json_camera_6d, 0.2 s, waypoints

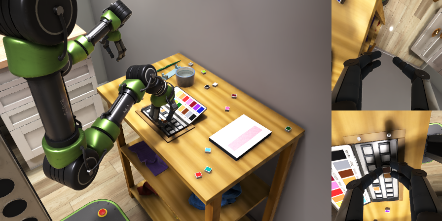R -4 36 1103, 6 76 65, -82 41 -41, 15, tips 0 -17 145, 12 15 146, -12 15 146. L -233 -253 1409, 6 76 65, -84 -31 44, 25, tips 0 22 145, 12 -20 146, -12 -20 146. Base. Camera 771, -6 -76 -65
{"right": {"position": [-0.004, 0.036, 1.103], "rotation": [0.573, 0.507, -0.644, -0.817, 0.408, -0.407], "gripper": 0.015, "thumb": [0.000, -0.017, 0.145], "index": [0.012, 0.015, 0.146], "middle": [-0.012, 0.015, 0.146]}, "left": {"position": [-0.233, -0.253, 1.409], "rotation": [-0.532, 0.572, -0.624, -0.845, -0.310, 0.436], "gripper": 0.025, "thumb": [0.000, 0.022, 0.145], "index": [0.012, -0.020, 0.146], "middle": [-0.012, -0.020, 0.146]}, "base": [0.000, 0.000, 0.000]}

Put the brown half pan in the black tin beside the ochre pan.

{"right": {"position": [-0.003, 0.040, 1.106], "rotation": [0.575, 0.500, -0.648, -0.816, 0.409, -0.408], "gripper": 0.012, "thumb": [0.000, -0.016, 0.145], "index": [0.012, 0.014, 0.146], "middle": [-0.012, 0.013, 0.146]}, "left": {"position": [-0.234, -0.253, 1.409], "rotation": [-0.532, 0.572, -0.624, -0.845, -0.310, 0.436], "gripper": 0.025, "thumb": [0.000, 0.022, 0.145], "index": [0.012, -0.020, 0.146], "middle": [-0.012, -0.020, 0.146]}, "base": [0.000, 0.000, 0.000]}
